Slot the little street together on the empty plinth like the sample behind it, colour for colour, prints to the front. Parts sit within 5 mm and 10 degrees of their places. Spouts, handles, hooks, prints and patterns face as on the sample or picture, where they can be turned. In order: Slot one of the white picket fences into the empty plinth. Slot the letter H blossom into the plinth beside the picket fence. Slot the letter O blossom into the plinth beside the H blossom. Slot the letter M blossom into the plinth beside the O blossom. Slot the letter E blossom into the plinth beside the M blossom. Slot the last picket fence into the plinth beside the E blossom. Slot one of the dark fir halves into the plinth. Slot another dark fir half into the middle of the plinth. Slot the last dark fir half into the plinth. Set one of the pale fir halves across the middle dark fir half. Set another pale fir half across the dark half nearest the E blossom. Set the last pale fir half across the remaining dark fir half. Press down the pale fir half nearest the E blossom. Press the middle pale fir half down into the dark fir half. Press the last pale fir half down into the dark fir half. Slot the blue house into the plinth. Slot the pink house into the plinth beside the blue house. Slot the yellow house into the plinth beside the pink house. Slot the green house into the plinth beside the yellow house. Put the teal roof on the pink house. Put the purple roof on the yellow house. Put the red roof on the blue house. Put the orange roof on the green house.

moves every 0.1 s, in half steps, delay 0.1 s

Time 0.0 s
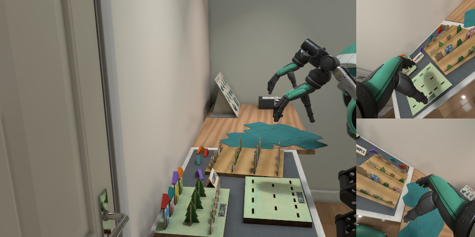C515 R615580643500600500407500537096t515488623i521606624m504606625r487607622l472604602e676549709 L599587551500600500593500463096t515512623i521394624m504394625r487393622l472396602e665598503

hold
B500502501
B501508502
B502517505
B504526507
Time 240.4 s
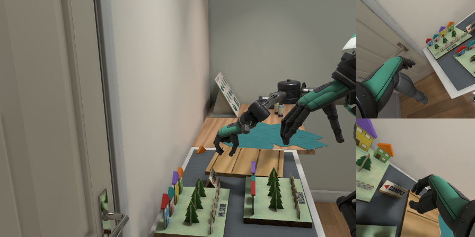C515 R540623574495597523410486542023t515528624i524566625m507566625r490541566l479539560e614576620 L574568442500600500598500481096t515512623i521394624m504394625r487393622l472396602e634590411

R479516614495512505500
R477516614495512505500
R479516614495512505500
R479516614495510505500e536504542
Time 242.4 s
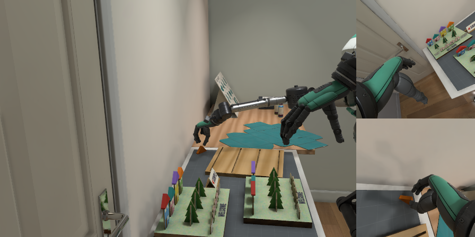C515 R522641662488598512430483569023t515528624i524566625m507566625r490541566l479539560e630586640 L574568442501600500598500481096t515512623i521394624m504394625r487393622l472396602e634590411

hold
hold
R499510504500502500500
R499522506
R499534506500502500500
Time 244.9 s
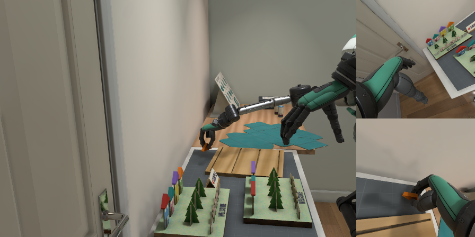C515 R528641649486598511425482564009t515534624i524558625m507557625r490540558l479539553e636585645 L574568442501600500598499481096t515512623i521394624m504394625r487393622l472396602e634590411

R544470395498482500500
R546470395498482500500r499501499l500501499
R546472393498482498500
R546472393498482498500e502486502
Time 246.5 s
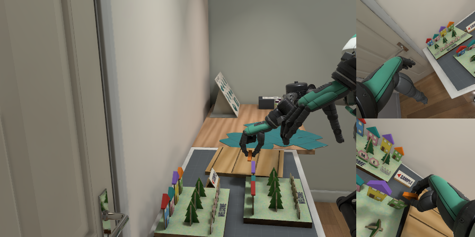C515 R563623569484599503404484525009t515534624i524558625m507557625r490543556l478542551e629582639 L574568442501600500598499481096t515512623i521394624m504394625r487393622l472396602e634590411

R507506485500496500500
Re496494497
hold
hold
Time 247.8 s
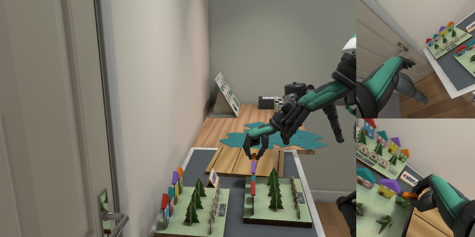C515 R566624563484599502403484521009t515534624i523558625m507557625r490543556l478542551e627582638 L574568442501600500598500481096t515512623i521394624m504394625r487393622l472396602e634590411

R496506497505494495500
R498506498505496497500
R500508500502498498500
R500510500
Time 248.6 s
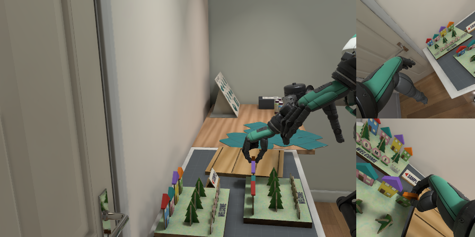C515 R565628563486599505402486517009t515534624i523558625m507557625r490543556l478542551e627583637 L574568442500600500598500481096t515512623i521394624m504394625r487393622l472396602e634590411

R500508500
hold
hold
R500502500t500506499i500498500m500497499
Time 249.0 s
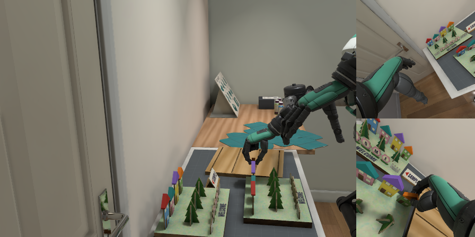C515 R565629563486599505403485517009t515534624i523558625m507557625r490543556l478542551e626584637 L574568442500600500598500481096t515512623i521394624m504394625r487393622l472396602e634590411

R500500500t501500500i500499500m500499500
Rt500499500i500501500m500501500
Rt500499500i500502500m500502500
Rt500498500i500503500m500503500
Rt500497500i500503500m500503500
Rt500495500i500504500m500507500r500500503l501498502
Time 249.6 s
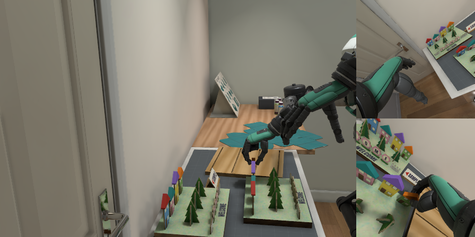C515 R565629563486599505403486517014t515531624i524560625m507560626r490543556l478542551e626584636 L574568442501600500598500481096t515512623i521394624m504394625r487393622l472396602e634590411

Rt500497500i500504500r500499504l500499503
Rr500498507l501498506
R500496500i500502500l500499503
R500488500r500500504
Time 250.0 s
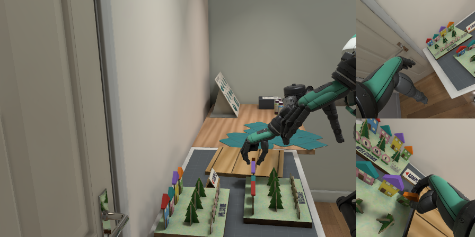C515 R565629563486599505403486517023t514528624i524565625m507566626r490541562l478540555e626584636 L574568442500600500598500481096t515512623i521394624m504394625r487393622l472396602e634590411

R500476500r500500502l500500502
R502464502500496500500r500500502
R505458507500490498500
R514456519499478496500r500500502l500500502e532472535
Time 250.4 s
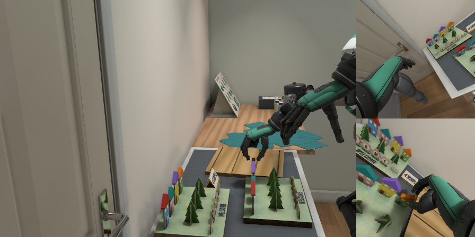C515 R565624563486599505402486516023t514528624i524565625m507566626r490541565l478540558e626582637 L574568442501600500598500481096t515512623i521394624m504394625r487393622l472396602e634590411

R526458532497470495500t500497500i500504500m500503499
R536460542497464493500t500491500i500509500m500508499
R541466547497462493500t501486500i500514500m500513500l501499501
R541470549499460494500t501483500i500517500m500517500
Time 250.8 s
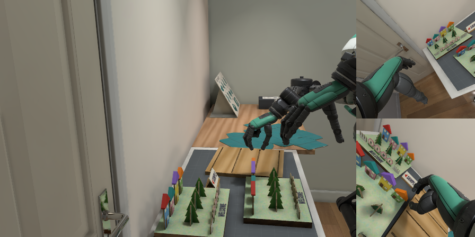C515 R571616569489599501401490494034t514523624i524571625m507571625r490541566l478540559e636577646 L574568442501600500598500481096t515512623i521394624m504394625r487393622l472396602e634590411

R541474551499462494500t500482500i500518500m500518500
R542478552500462492500t500482500i500518500m500518500
R544484552500462492500t500484500i500518500m500518500
R543492550500462492500t500486499m500516500
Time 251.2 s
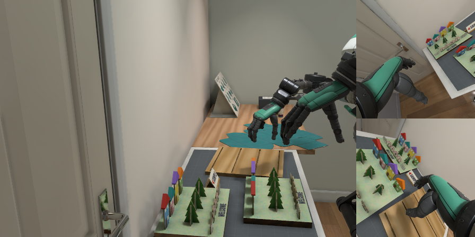C515 R578611578493600499404493471072t515504624i524591625m507591625r490541566l479539560e654575656 L574568442501600500598500481096t515512623i521394624m504394625r487393622l472396602e634590411

R540500545501466494500t500489499
R528508532501474494500i500503499
R516514520501482496500
R504512509500490498500
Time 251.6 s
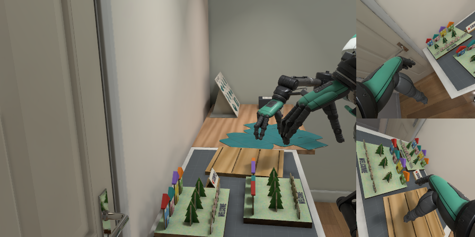C515 R587611588498600499414498449096t515488623i524604625m507606625r490541566l479539560e668574659 L574568442500600500598500481096t515512623i521394624m504394625r487393622l472396602e634590411

hold
hold
hold
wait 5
R502500500
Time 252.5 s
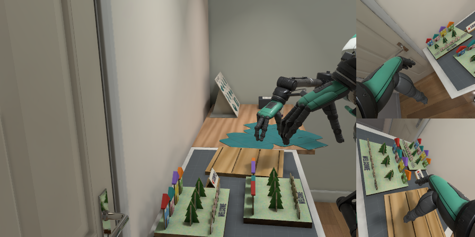C515 R587612588498600499416498446096t515487623i524604625m507607625r490541566l479539560e669575660 L574568442501600500598500481096t515512623i521394624m504394625r487393622l472396602e634590411

hold
hold
hold
hold
hold
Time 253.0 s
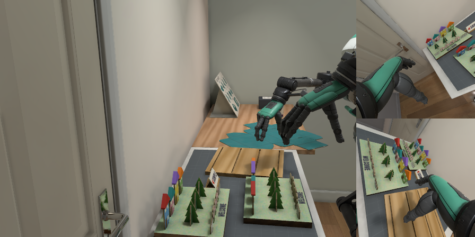C515 R587612588498600499416498446096t515487623i524604625m507607625r490541566l479539560e670575660 L574568442501600500598500481096t515512623i521394624m504394625r487393622l472396602e634590411

hold
hold
hold
hold
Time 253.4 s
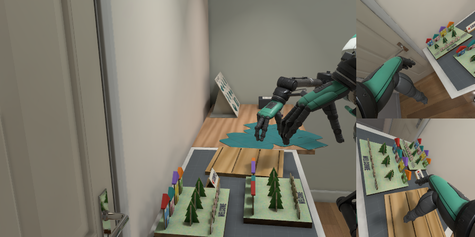C515 R587613588498600499416498446096t515487623i524604625m507607625r490541566l479539560e670575660 L574568442501600500598500481096t515512623i521394624m504394625r487393622l472396602e634590411

done
